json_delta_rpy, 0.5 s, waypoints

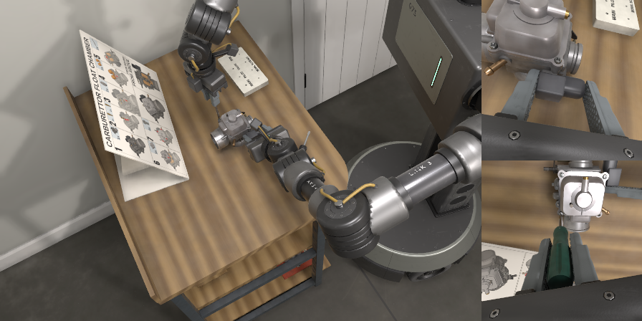R 614 -149 966, 0 0 -100, -47 88 0, 20. L 523 -86 834, 19 -79 -57, -97 -24 0, 50. Base. Camera 623 654 1989, -3 -50 -86, -96 26 -12

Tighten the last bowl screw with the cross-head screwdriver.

{"right": {"position": {"x": -5.7, "y": 2.8, "z": 0.0}, "rotation": {"roll": -0.3, "pitch": -0.3, "yaw": 68.3}, "grip": 0.09}, "left": {"position": {"x": 0.3, "y": 0.0, "z": -0.4}, "rotation": {"roll": 0.1, "pitch": -0.3, "yaw": 0.0}, "grip": 0.37}}
